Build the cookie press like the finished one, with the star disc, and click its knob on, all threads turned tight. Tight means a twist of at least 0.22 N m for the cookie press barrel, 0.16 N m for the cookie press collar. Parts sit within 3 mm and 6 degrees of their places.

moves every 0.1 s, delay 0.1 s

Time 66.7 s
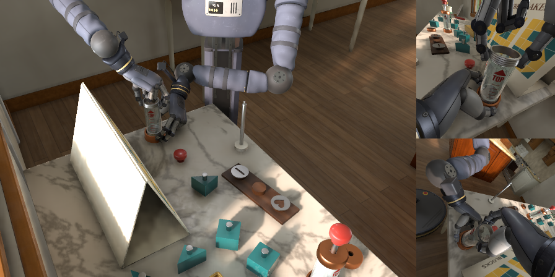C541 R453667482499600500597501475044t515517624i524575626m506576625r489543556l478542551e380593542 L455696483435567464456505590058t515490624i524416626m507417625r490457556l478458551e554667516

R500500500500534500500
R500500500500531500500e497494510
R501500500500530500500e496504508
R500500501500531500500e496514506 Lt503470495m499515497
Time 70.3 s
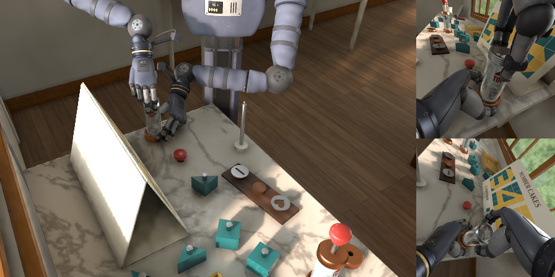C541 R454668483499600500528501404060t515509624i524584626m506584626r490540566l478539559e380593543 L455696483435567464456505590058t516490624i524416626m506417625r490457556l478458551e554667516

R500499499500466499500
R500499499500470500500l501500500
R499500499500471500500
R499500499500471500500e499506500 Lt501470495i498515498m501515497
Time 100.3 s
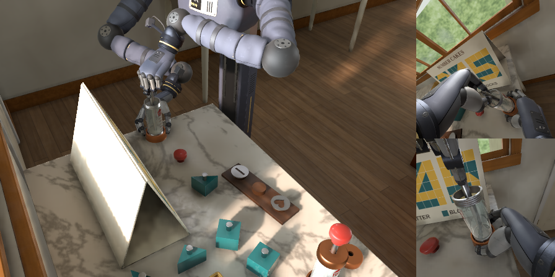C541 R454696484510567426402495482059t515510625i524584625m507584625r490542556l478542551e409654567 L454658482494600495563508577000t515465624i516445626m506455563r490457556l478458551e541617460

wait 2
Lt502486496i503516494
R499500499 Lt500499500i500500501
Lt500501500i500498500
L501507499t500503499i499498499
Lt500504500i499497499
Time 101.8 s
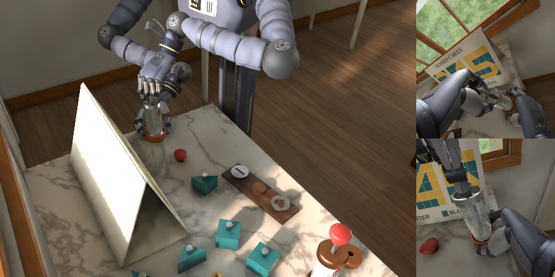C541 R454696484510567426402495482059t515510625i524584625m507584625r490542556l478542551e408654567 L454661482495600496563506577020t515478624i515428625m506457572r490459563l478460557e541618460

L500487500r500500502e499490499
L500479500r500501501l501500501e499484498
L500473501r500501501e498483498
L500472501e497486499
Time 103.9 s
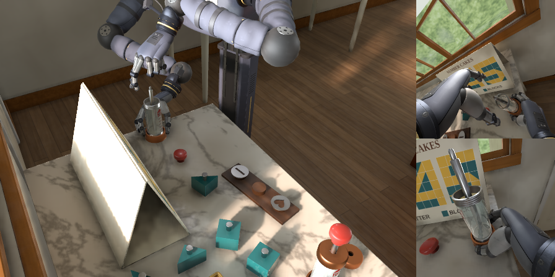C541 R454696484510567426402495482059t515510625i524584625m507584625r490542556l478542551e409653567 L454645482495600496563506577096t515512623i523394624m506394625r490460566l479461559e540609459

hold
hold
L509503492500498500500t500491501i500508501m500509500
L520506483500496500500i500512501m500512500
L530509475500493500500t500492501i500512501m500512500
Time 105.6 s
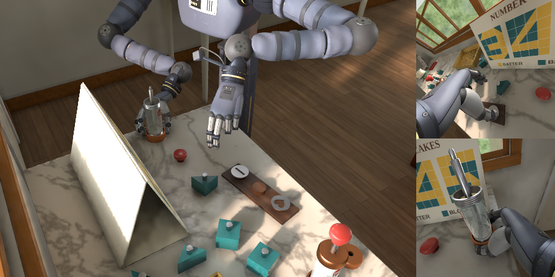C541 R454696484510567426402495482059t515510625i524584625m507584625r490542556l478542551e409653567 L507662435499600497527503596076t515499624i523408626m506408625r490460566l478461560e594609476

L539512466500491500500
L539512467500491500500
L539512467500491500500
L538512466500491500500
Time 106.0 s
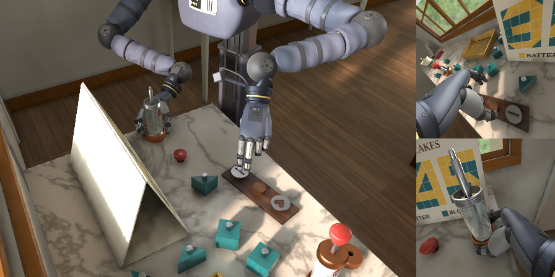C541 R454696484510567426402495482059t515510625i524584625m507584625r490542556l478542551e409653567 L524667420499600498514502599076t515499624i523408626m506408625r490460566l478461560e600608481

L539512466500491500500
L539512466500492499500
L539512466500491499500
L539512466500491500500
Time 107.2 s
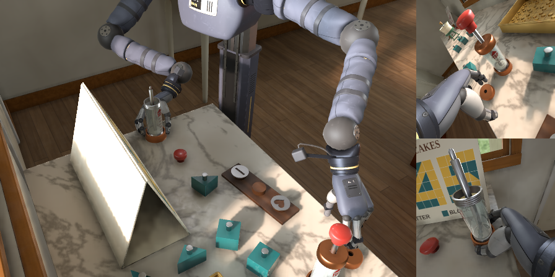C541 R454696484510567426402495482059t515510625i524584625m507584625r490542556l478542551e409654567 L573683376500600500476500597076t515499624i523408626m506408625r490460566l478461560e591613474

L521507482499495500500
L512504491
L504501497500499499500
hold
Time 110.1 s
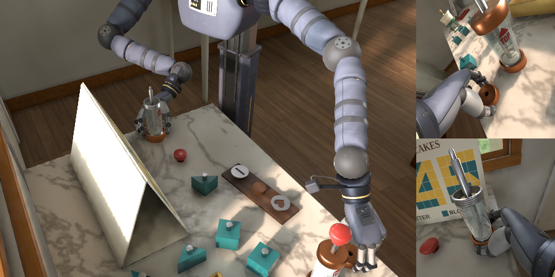C541 R454696484510567426402495482059t515510625i524584625m507584625r490542556l478542551e408654567 L579696372500600500472500596055t515488624i523417626m506419625r490460566l478461560e583620470

Lt500497500i500501500m500502500
Lt500492499i500502499m500505499r500500497l500500498
Ll501500497
Li500503500r500500497
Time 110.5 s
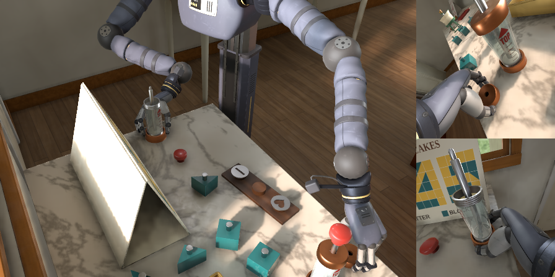C541 R454696484510567426402495482059t515510625i524584625m507584625r490542556l478542551e408654567 L579696372500600500472500596053t515487624i524418625m506419625r490460564l478461558e583620470

L499498500i500504500m500505499r500500497l501499497
L499496500r500500497
L500492500t501493500l500500498
L500487501r500500497l500500498
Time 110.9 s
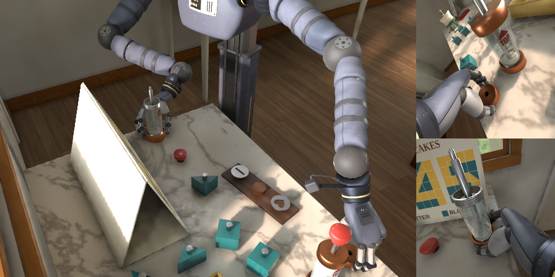C541 R454696484510567426402495482059t515510625i524584625m507584625r490542556l478542551e408654567 L579695372500600500472500596053t515487624i524418625m507419625r490460561l479460555e583620470

L496482505500499500500
L482480516500498500500
L470480527500497500500i499503500m500504500r500499499l500499499
L462480533500496500500
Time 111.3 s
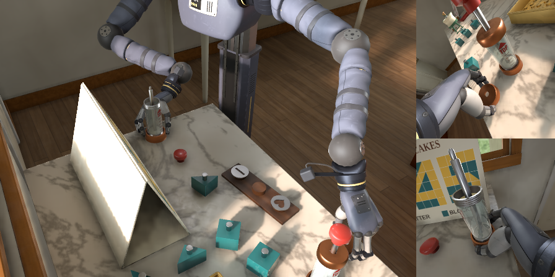C541 R454696484510567426402495482059t515510625i524584625m507584625r490542556l478542551e408654567 L572687378500600500469500595053t516487624i524418625m507419625r490460559l479460553e591614474

L460481535500495500500
L459482536500495500500r500499499
L458482536501495501500
L459481536501495501500
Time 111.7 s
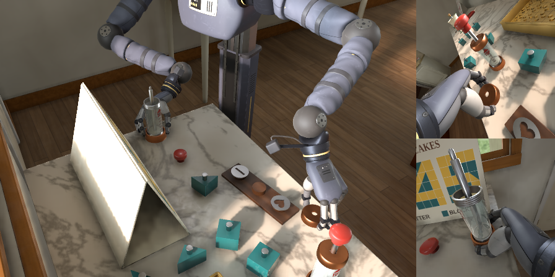C541 R454696484510567426402495482059t515510625i524584625m507584625r490542556l478542551e408654567 L555679393500600499462501592053t516487624i523418625m507419626r490459558l478459553e596611478

Rt501530494m499486498r500501500 L459482537501495500500e497494496
L458482537501495500500e493496494
L458481536501496500500
L458482536501496500500
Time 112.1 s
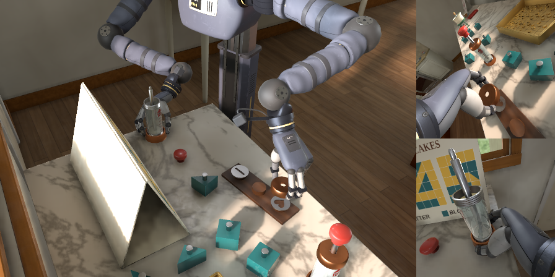C541 R454696484510567426402495482059t515510624i524584625m506584625r490543556l478542551e408654567 L538671409500600499456501590053t516487624i523418625m507419626r490458558l478459553e594610476

L458482536501495500500
L458482536501495500500
L458482536501495500500
L458482536501495500500
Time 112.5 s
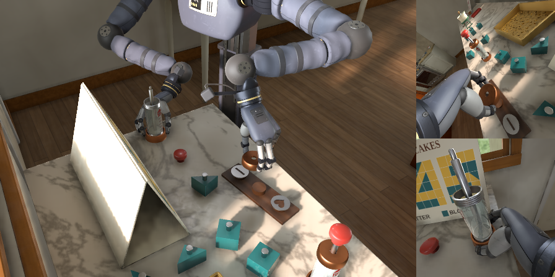C541 R454696484510567426402495482059t515510624i524584625m506584625r490543556l478542551e408654567 L520663424500600499449501586053t516487624i523418625m507419626r490458558l478459553e585611470

L458482536501495500500
L458482536501495500500e459497482
L458482537501496500500e457487483
Re499499500 L458482537501496500500e454471485
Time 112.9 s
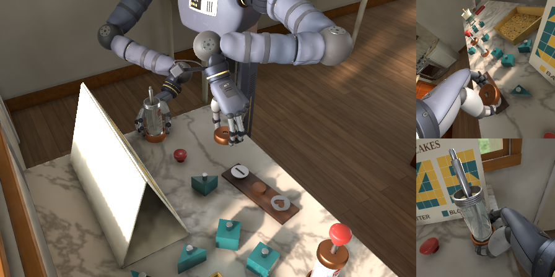C541 R454696484510567426402495482059t515510624i524584625m506584625r490543556l478542551e409653567 L503655439500600499443500582053t516487624i523418625m507419626r490458558l478459553e569609463

L458481536501495500500e452461488
Re500501500 L459480535501495499500e449457493
L459482536501495500500e447460499
L460482536501495500500e447461505
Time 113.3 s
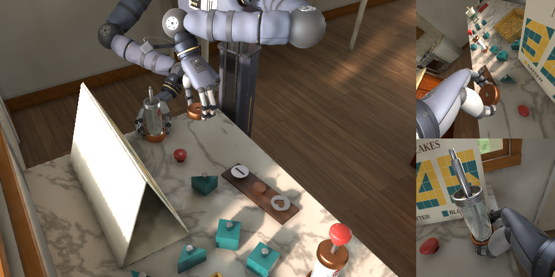C541 R454696484510567426402495482059t515510624i524584625m506584625r490543556l478542551e408654567 L485648455500600500437500578053t516487624i523418625m507419626r490458558l478459553e547593460

L460481536501495500500e448460510
L460481536500495500500e447459517
L459481536500495500500e449459523
L460481534501496500500e452459529
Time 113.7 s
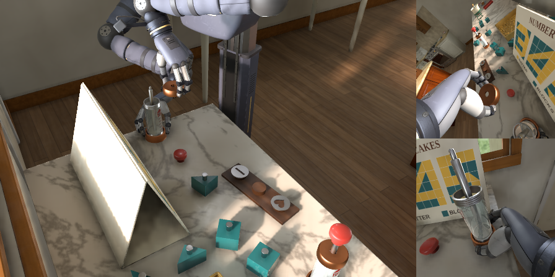C541 R454696484510567426402495482059t515510624i524584625m506584625r490543556l478542551e409654567 L468640470500600499431501573053t516487624i523418625m507419626r490458558l478459553e524575467

L463483532501496500500e457462534
L470486527500496501500e466468533
L478489520e475475528
L489494510e487485517
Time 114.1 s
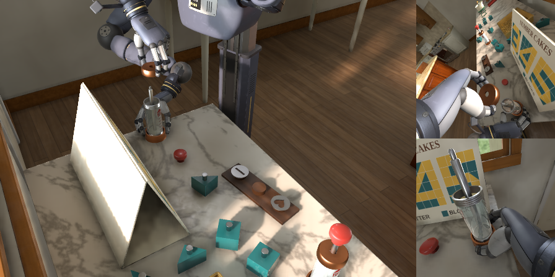C541 R454696484510567426402495482059t515510624i524584625m506584625r490543556l478542551e409653567 L455634482500600500428500569053t516487624i523418625m507419626r490458558l478459553e509561481

L497498503501500500500
hold
hold
hold
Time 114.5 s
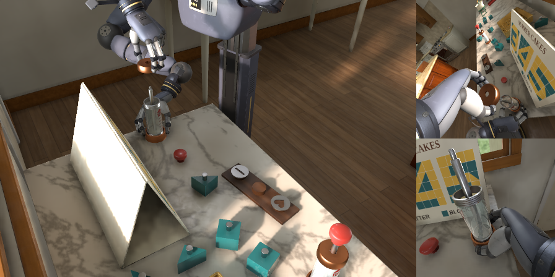C541 R454696484510567426402495482059t515510624i524584625m506584625r490543556l478542551e408654567 L454633483500600500427500569053t516487624i523418625m507419626r490458558l478459553e508560482

Lt499492499i500503500r499499500l500500499
hold
hold
L500510500
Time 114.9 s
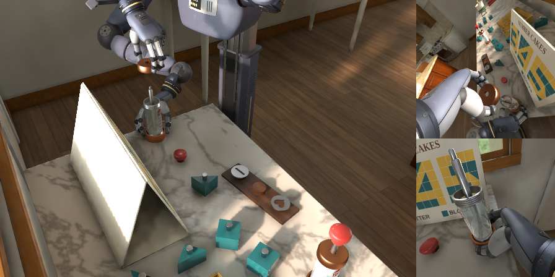C541 R454696484510567426402495482059t515510624i524584625m506584625r490543556l478542551e409654567 L454633483500600500428500569053t515487624i524418625m507419626r490458558l478459552e508560482

L500521500
L499527500
L499528500
L500528500
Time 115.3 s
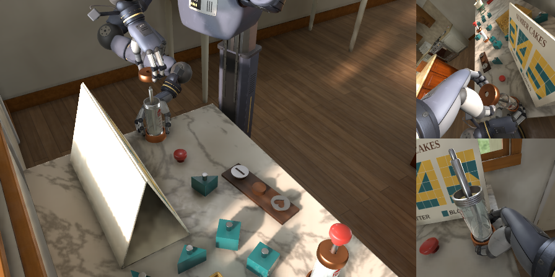C541 R454696484510567426402495482059t515510624i524584625m506584625r490543556l478542551e409654567 L454644483500600500428500569053t515487624i524418625m507419626r490458558l478459552e505565480

L500528501
L500528501
L501527501t501493500e491512499
L501524500
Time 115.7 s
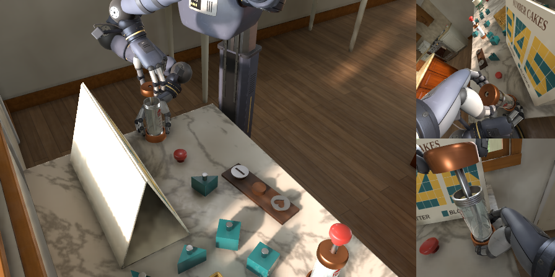C541 R454696484510567426402495482059t515510624i524584625m506584625r490543556l478542551e409654567 L454656483500600500428500569053t515487624i524418625m507419626r490458558l478459552e502571479

L501520501
L501515501
L501509500
L500505500
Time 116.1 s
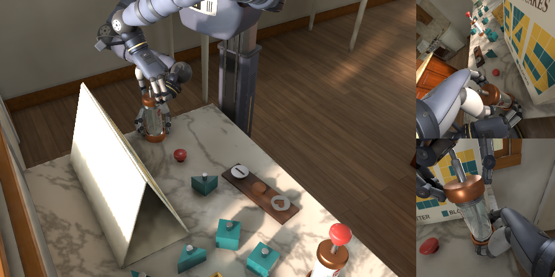C541 R454696484510567426402495482059t515510624i524584625m506584625r490543556l478542551e409653567 L454663483500600500428500569053t516487625i524418625m507419626r490458558l478459552e500575478

hold
hold
L501501500
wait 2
L501501500500522500500t501487499i499506500m499506499e510503492
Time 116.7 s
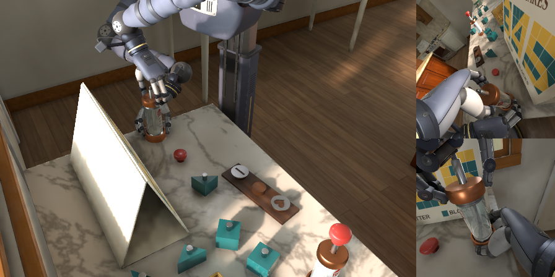C541 R454696484510567426402495482059t515510624i524584625m506584625r490543556l478542551e409654567 L454663483500600500428500569053t516487625i524418625m507420626r490458558l478459552e500575478

L500501499500544500500t501482497i499508499m499509497r500500499e523510482
L500501499500553500500t501481497m500509498
L500501499500554500500i500509499l500499499
L499501499500555500500t500481497r500499499
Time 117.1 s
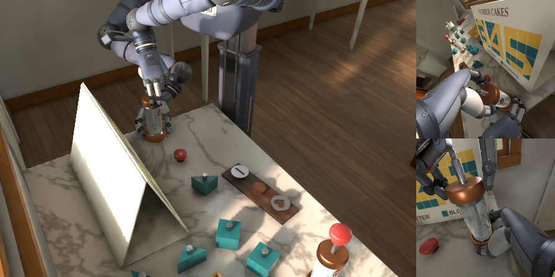C541 R454696484510567426402495482059t515510624i524584625m506584625r490543556l478542551e408654567 L454663483500600500479500598052t516486624i523419625m506420625r490458557l478459552e511576472

L498501500500555501500m500509498e543494486
L499501500500555501500
L499501501500555500500e553508485
L499501501500555500500
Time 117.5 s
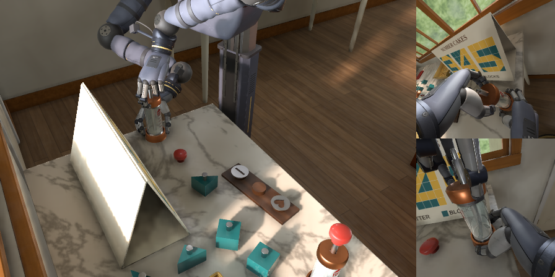C541 R454696484510567426402495482059t515510624i524584625m506584625r490543556l478542551e408654567 L454663483501600500556499583052t515486624i524419625m506420625r490457556l478458551e531576465

L499501500500553501500
L499501500500544501500
L499501501501535500500
L499502501501531500500e501484506
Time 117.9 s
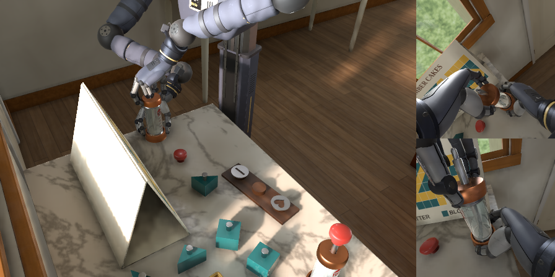C541 R454696484510567426402495482059t515510624i524584625m506584625r490543556l478542551e408654567 L454663483501600500596499527052t515486624i524419625m506420625r490457556l478458551e544576464

L499502501501528501500e495482507
L499501500500524501500e498496502
L499501499500522500500e508518493
L499501499501521500500t503481497e514535487
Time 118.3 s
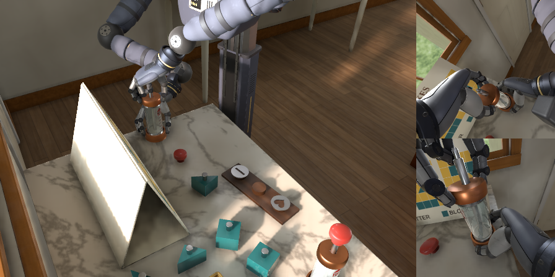C541 R454696484510567426402495482059t515510624i524584625m506584625r490543556l478542551e408654567 L453663483500600499599499488052t515486624i524419625m506420625r490457556l478458551e544574465

L499501500501521501500e513541487
L500501501500523500500
L500501501500530500500
L499501502501537500500
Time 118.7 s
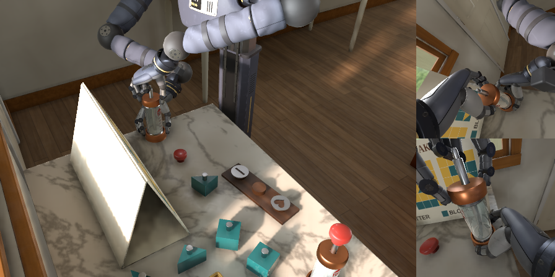C541 R454696484510567426402495482059t515510624i524584625m506584625r490543556l478542551e408654567 L454663483501600499590499456052t516486624i524419625m506421625r490457556l478458551e547589460

L499501501502542500500e481529495
L500501502501549500500
L500501503501553500500e458515501
L500501503501555500500
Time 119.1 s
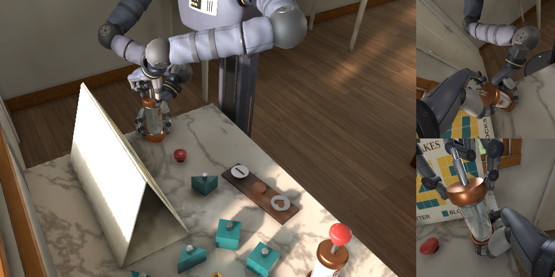C541 R454696484510567426402495482059t514510624i524584625m506584625r490543556l478542551e409653567 L454663483500600499545499411052t516487624i524419625m506421625r490457556l478458551e535599459

L500501502501555500500e450507508
L501501502501555499500
L501501502501555499500t500481497e454503513
L501501502501555499500
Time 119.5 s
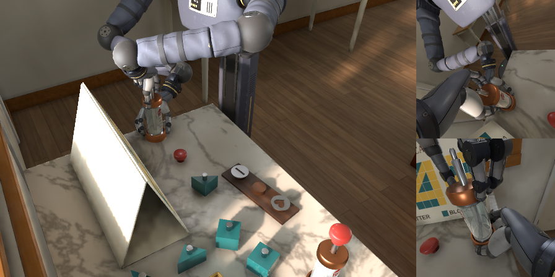C541 R454696484510567426402495482059t514510624i524583625m506584625r490543556l478542551e409654566 L454663483499600499467499406052t516487624i524419625m506421625r490457556l478458551e516601464

L501501501500555499500e465496515
L501501501500555499500
L501501501500555499500e474482515
L501501500500555499500
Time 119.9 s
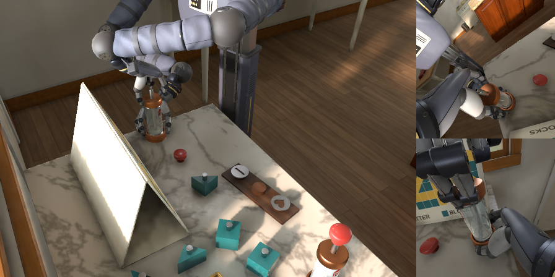C541 R454696484510567426402495482059t514510624i524583625m506583625r490543556l478542551e409654567 L454664484499600500409499458052t516487624i524419625m506421625r490457556l478458551e504598470

L501500500500545499500e489486508
L501500500500523499500
L501501500500507499500
hold
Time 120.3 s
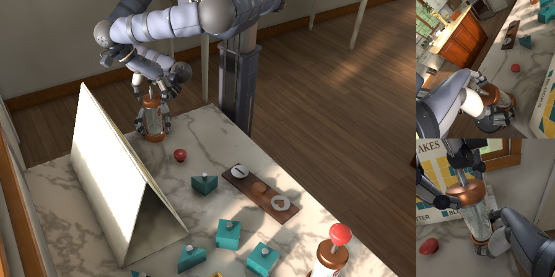C541 R454696484510567426402495482059t514510624i524583625m506583625r490543556l478542551e409653567 L454664483499600500400499507052t516487624i524419625m506421625r490457556l478458551e501594472

Lt499481497i499508500m501507499
Lt499489499i499504500m500504499
L501501500500499500500t500499500i500501500m500501500
L501501500500498500500t500502500i500499500m499499500
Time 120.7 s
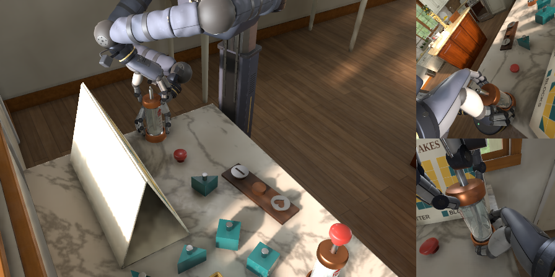C541 R454696484510567426402495482059t514510624i524583625m506583625r490543556l478542551e409653567 L454664483500600500400500508052t516487624i524419625m506420625r490457556l478458551e501594472

L501501500500496499500t500502500i500497500m500498500
L500500501500485499500t500503500i500496500m500496500
L500500500500466500500t500506500i500493500m500492500r500501502l500501501e505507496
Rt502530495i498483498m501486497 L500500499500452501500t500506500i500495500r500502503l501502503
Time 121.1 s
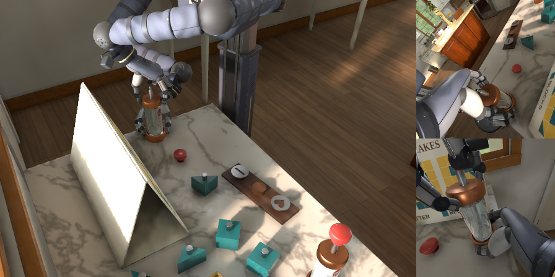C541 R454696484510567426402495482059t514510624i524583625m506583625r490543556l478542551e409654567 L454664484500600500400500492059t516491624i524416625m506418625r490457556l478458551e502596471

L501500499500447500500t500503500r500503504l501502506e519507489
L501500500500447500500t499501500r500501505l501501504
L500499500500447500500e531503486
L500499501500447500500r500500504l500500502e537500486
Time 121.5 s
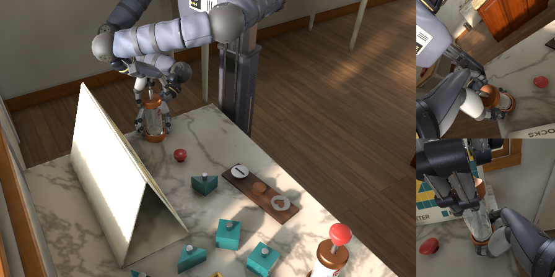C541 R454696484510567426402495482059t515510624i524583625m507583625r490543556l478542551e409653567 L454664483500600499435500424068t515495624i524412625m506412625r490459561l478460556e512598466

L500499500500447501500t500499500r500500502
L500499500500446501500r500500502e546495488
L500499500500446501500r500500502l500500502
L501499500500447501500e547489494
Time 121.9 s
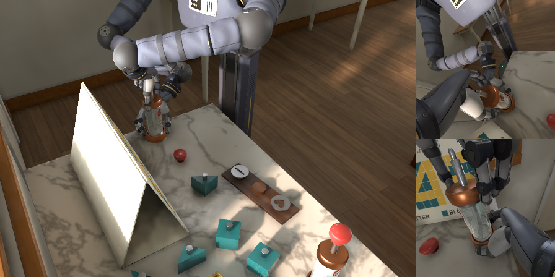C541 R454696484510567426402495482059t515510624i524583625m507583625r490543556l478542551e408654566 L454664483501600499509499400068t515495624i524412625m506412625r490459564l478460558e530597461

L501499501500447501500l501500501
L500499501500449501500e537480501
L500499501500455501500l501501501
L500499501500459500500e510463509
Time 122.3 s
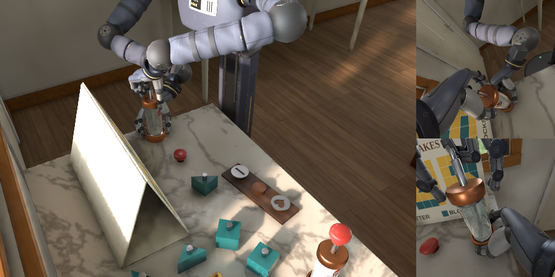C541 R454696484510567426402495482059t515510624i524583625m507583625r490543556l478542551e409653567 L454664483500600500575500434068t515495624i524412625m506412625r490459566l479460559e545589460

L500500501500468500500
L499499501500478501500
L499500501500484500500
L500500500500486500500
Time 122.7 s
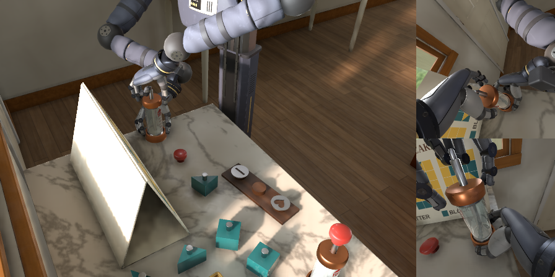C541 R454696484510567426402495482059t515510624i524583625m507583625r490543556l478542551e408654567 L454664483500600500596500471068t515495624i524412625m506412625r490459566l479461560e543574465

L500500500500486500500e481467516
L500500501500486500500e485475513
L501500501500486499500e494490506
L501500501500484499500e507509495
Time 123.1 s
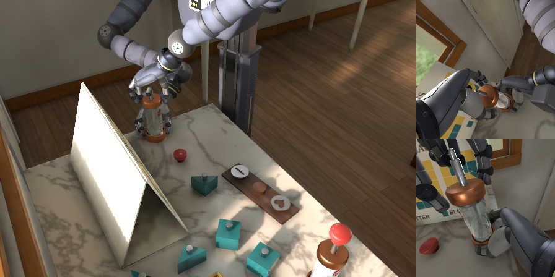C541 R454696484510567426402495482059t515510624i524583625m507583625r490543556l478542551e409654567 L454664483500600500600500491068t515495624i524412625m506412625r490459566l479461560e538565470

L500500501500475500500e519534482
L499500499500466500500e518548478
L499498497499459501500
L499499498499453500500
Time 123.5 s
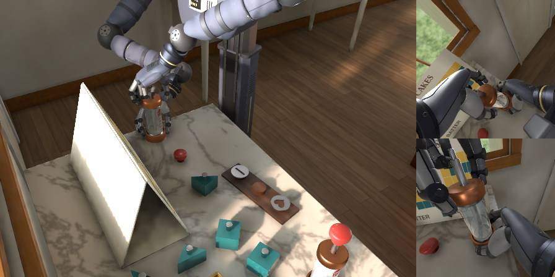C541 R454696484510567426402495482059t515510624i524583625m507583625r490543556l478542551e408654567 L454664483501600501595499531068t515495624i524412625m506412625r490459566l479461560e543580463

L498499500499448500500
Rt503531495 L499500501500446500500e451501506
L500500501500446500500
L500500500499447499500e449501512
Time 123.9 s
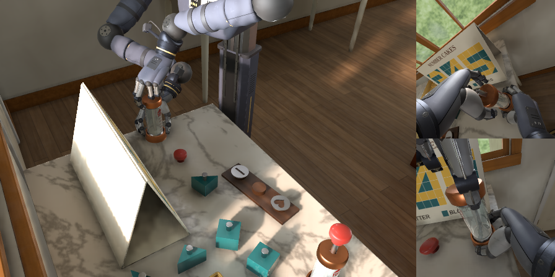C541 R454696484510567426402495482059t515509624i524583625m507583625r490543556l478542551e409654567 L454663483499600501548500588068t515495624i524412625m506412625r490459566l479461560e525582464

L500501501500447499500e451503515
L500501501500446499500e457503516
L501501501500446498500
L500500501500446499500e471511511
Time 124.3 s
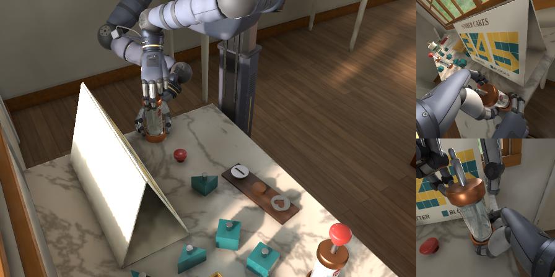C541 R454696484510567426402495482059t515509624i524583625m507583625r490543556l478542551e408654566 L454664483499600500471500596068t515495624i524412625m506412625r490459566l479461560e508584470

L500500500500455499500
L500500500500475499500
hold
hold
